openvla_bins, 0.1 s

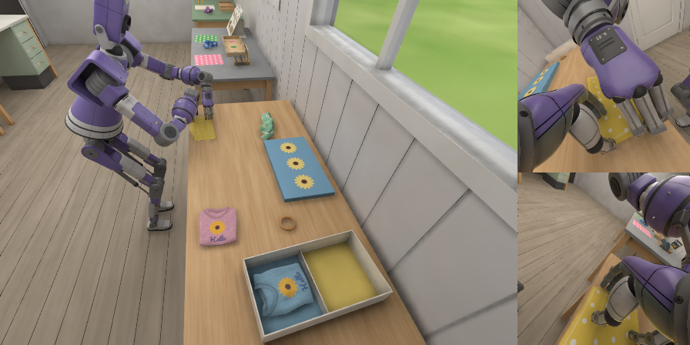R -406 -341 1492, -5 71 70, -26 -69 68, 48, tips 15 15 124, 21 78 125, 4 79 125, -13 79 121. L -328 -357 1511, -13 73 67, -29 -67 68, 48, tips 15 -15 124, 21 -78 126, 4 -78 126, -13 -79 121. Base. Camera 841, 4 -71 -70

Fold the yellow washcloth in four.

128 130 129 129 127 129 128 128 128 128 128 128 128 128 128 128 128 128 128 128 130 129 128 128 128 127 128 128 128 128 128 128 128 128 128 128 128 128 128 128 128
